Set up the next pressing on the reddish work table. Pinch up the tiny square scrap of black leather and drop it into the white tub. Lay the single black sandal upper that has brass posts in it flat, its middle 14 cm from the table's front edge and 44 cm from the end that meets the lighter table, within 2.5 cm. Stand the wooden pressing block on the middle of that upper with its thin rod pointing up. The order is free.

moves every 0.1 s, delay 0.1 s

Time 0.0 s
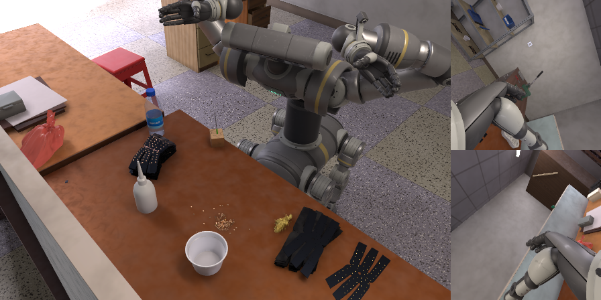C541 R470597500472488405404500528081t513490603i518589604m503590605r489590602l476588586e462607598 L584608436459487410415470543080t513510603i518411604m503411605r489410602l476412586e655629480

hold
Rm500499500
Ri498500500m500484499r500491501l500498501
Ri496500500m500463488r500464495l502480506
Ri496500500m501453468r502447473l505455497
Ri497500500m502465463r502457456l506449473
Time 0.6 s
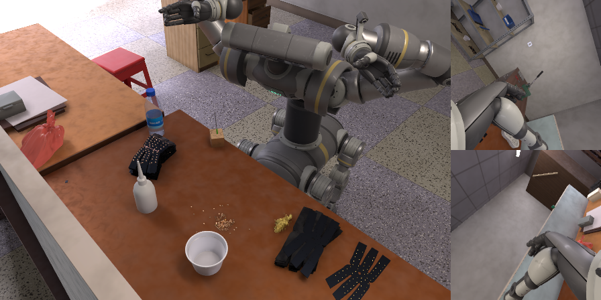C541 R470597500472488405404500528078t513490603i516589604m503571603r489576603l477582589e462607598 L584608436459487410415470543080t513510603i518411604m503411605r489410602l476412586e655629480

Rl503468461
Rm501496489l502490471
Rm500499495l500500486
Rm500500496r500501496
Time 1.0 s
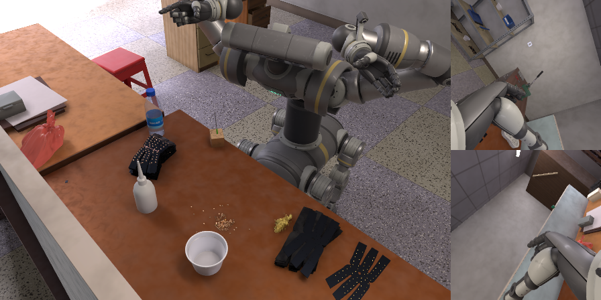C541 R470597500472488405404500528061t513489603i513589604m505536566r491533560l482532554e462607598 L584608436459487410415470543080t513510603i518411604m503411605r489410602l476412586e655629480

R499505498r500500498l501500498e507498504 L499504498
R497514496501500499500r500500498l500500499e517498509 L497513496501500499500e498508500
R497520496r500500498e521503511 L497520496e498516501
R499520499r500500499e520509511 L499520499e499522500
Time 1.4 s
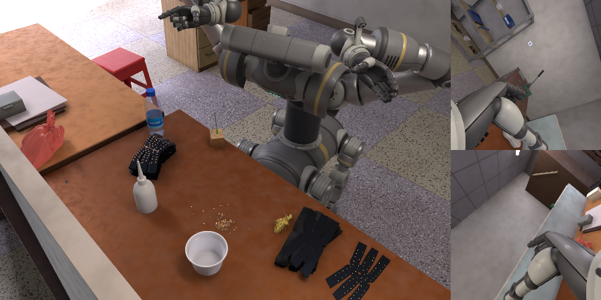C541 R470600499472489405404500528061t513489603i513589604m505536563r491533557l482532551e466606600 L584610435459488410415470543080t513510603i518411604m503411605r489410602l476412586e655630480

R501515502e518511511 L502515503e500522500
R504506505499500501500e518505511 L504507505499500501500e502515503
R504499505e514499509 L504501505e502505504
R502498503 L502499502
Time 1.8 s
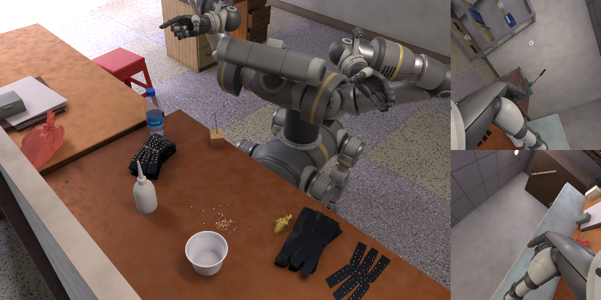C541 R470606499472489405404500528061t513489603i513589604m505536563r491533556l482532550e474610605 L584617435459487410415470543080t513510603i518411604m503411605r489410602l476412586e655639480

hold
L498501498500500500500
hold
Rt500503501i500497501 L500500501
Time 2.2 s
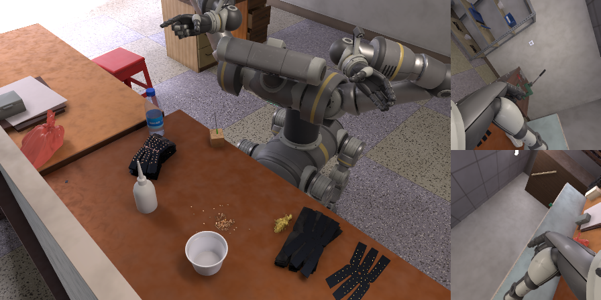C541 R470606500472489405404500528061t513489603i513589604m505536563r491533556l482532550e475609606 L584617436459487410415470543080t513510603i518411604m503411605r489410602l476412586e655639481

R500500499t500507501i500494501e495502497
R499501498t500509499i500491498e494502496
Rt500510494i500490493e496501498
Rt500510489i500490489
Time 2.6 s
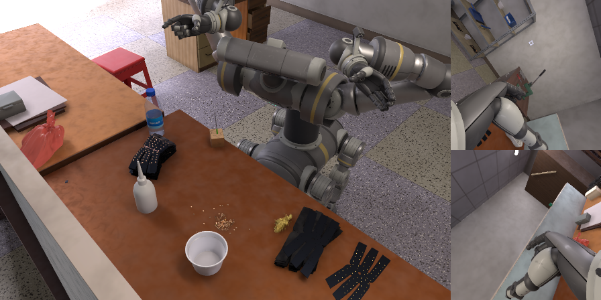C541 R470606500472489405404500528050t513496604i513582605m505536563r491533556l482532550e474610605 L584617436459487410415470543080t513510603i518411604m503411605r489410602l476412586e655639481

Rt500510488i500491489 L501500500
Rt500510492i500491493
Rt501511496i501491497
R499500501t501510498i501490499
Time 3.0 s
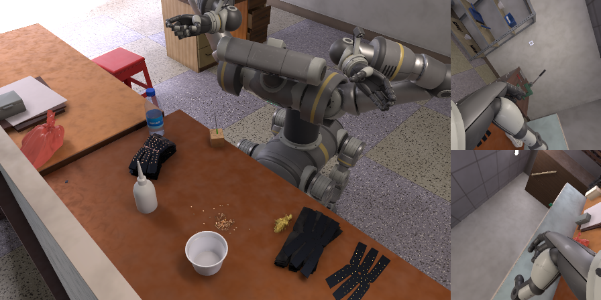C541 R470606500472489405404500528028t513511592i513567592m505536563r491533556l482532550e474610605 L584617436459487410415470543080t513510603i518411604m503411605r489410602l476412586e655639481

R496501502500501498500t501510499i501490500
R492503503500501495500t501508500i501495500e500502504
R487504504500501493500t500503500i500499500e500504507
R483506507500502491500t500499499i501495498m500500499r500501499l501501499e499505510
